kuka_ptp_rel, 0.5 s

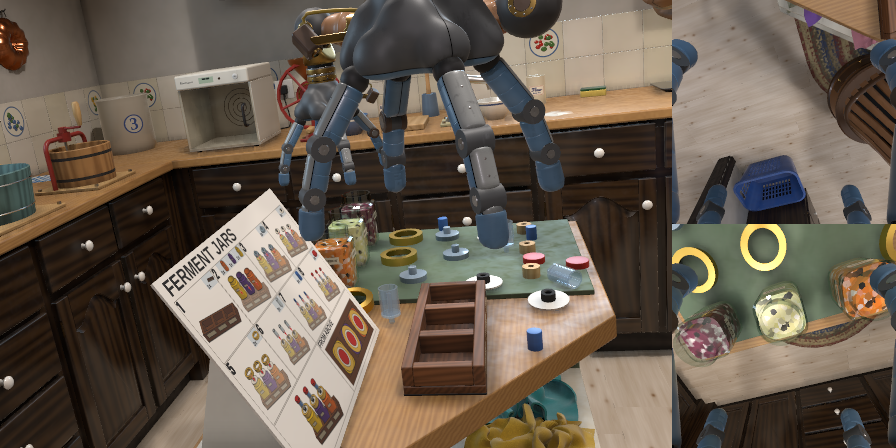R joints 29 29 13 70 -7 -97 -43, 616 -643 224, 0 -1 -100, 100 3 0, 195, tips 0 -110 179, 109 0 179, 0 110 179, -109 0 179. L joints -12 27 10 89 -5 -116 90, 711 191 345, 0 0 -100, 0 -100 0, 195, tips 0 110 179, 110 0 179, 0 -110 179, -110 0 179. Torso joints 689. Base. Camera 912 736 491, -19 -94 -26, -96 24 -14

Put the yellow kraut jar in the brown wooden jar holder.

R: PTP_REL {A1 -0.11, A2 -0.27, A3 1.53, A4 -0.21, A5 -0.27, A6 0.36, A7 0.43}
